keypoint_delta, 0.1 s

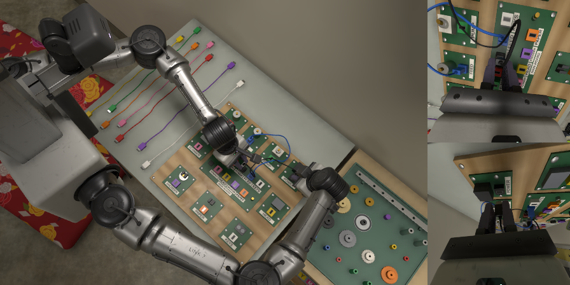R 281 1098 292, -21 91 37, -67 14 -73, 17. L 93 1105 346, 40 90 -19, -67 14 -73, 17. Base. Camera 1185, 1 94 35, 100 -1 0

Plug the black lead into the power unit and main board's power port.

R501504499489502490511498514 L501504501509498511487503487 B500500500
